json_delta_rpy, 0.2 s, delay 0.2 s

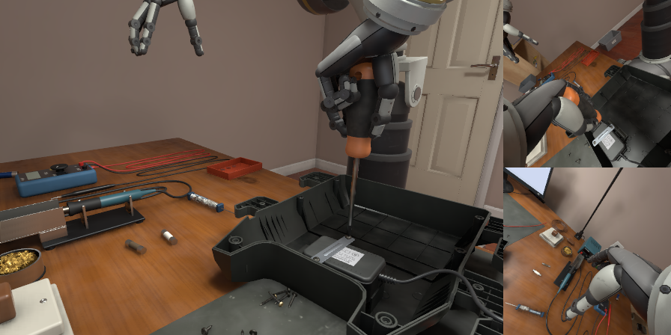R 594 -69 280, 0 0 -100, 100 0 0, 81, tips 13 -10 103, 18 89 104, 3 90 105, -11 90 102, -24 88 86. L 521 236 189, -13 7 -99, 9 99 5, 20, tips 13 -23 104, 20 -55 105, 5 -57 104, -9 -36 47, -18 -35 43. Camera 836 427 254, -61 -73 -30, -77 63 1

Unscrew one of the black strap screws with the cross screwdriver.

{"left": {"position": {"x": -2.7, "y": 0.5, "z": -11.8}, "rotation": {"roll": 0.3, "pitch": -0.1, "yaw": 1.6}, "grip": 0.06}}
